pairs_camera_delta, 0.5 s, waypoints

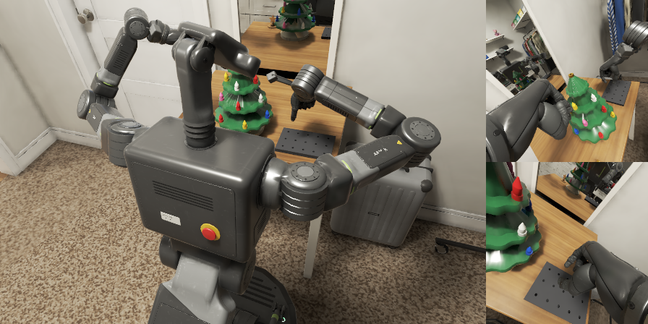R 173 -162 1107, -10 67 74, 30 -69 66, 13, tips 15 27 124, 15 67 125, 6 43 74, -10 40 66, -22 39 59. L -126 -318 1055, 45 69 57, -78 61 -12, 0, tips 21 -44 80, 17 -48 125, 6 -44 74, -10 -40 66, -22 -39 60. Base. Camera 1596, -7 -71 -70

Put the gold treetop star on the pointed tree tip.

R: position x=+41 y=+22 z=-13 rotation rx=-0.4 ry=-3.3 rz=-3.1 grip=-1 thumb thumb_x=+0 thumb_y=+0 thumb_z=+0 index index_x=+0 index_y=+0 index_z=+0 middle middle_x=+0 middle_y=+0 middle_z=+0 ring ring_x=+0 ring_y=-1 ring_z=-1 little little_x=+1 little_y=-1 little_z=+1 | L: position x=-36 y=+85 z=+72 rotation rx=-0.7 ry=-17.0 rz=+4.9 thumb thumb_x=-1 thumb_y=+0 thumb_z=+0 index index_x=+0 index_y=+0 index_z=+0 middle middle_x=+0 middle_y=+0 middle_z=+0 ring ring_x=+0 ring_y=+0 ring_z=+0 little little_x=+0 little_y=+0 little_z=+0 | base forward=+0 left=+0 turn_left=+0.0
